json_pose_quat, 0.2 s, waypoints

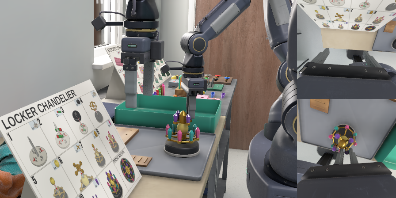R 369 -184 128, 0 0 -100, 38 -92 0, 18. L 400 280 281, 0 0 -100, 0 -100 0, 110. Base. Camera 167 1071 461, 26 -94 -22, -96 -27 2
{"right": {"position": [0.369, -0.184, 0.128], "rotation": [0.001, 0.981, 0.196, 0.002], "gripper": 0.018}, "left": {"position": [0.400, 0.280, 0.281], "rotation": [0.000, 1.000, 0.000, -0.001], "gripper": 0.110}, "base": [0.000, 0.000, 0.000]}

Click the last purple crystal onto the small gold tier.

{"right": {"position": [0.369, -0.184, 0.143]}}
